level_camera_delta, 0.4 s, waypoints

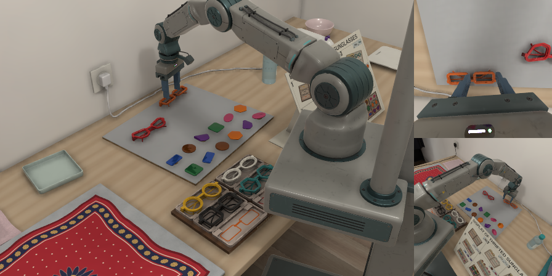R -145 873 1483, 0 100 -1, -50 -1 -86, 58. Base. Camera 1719, -1 59 81, 100 2 0

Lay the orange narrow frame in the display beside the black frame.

R500500500500500500500 B543499463
